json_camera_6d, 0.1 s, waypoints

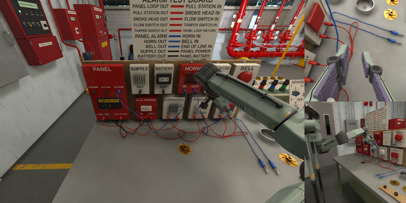R 350 43 587, 62 56 54, 24 52 -82, 24. Base. Camera 568, 0 -85 -53
{"arm": {"position": [0.350, 0.043, 0.587], "rotation": [0.742, -0.643, -0.188, 0.243, 0.520, -0.819], "gripper": 0.024}, "base": [0.000, 0.000, 0.000]}

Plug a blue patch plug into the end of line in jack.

{"arm": {"position": [0.384, 0.073, 0.577], "rotation": [0.794, -0.445, -0.414, -0.139, 0.530, -0.836], "gripper": 0.024}, "base": [0.000, 0.000, 0.001]}
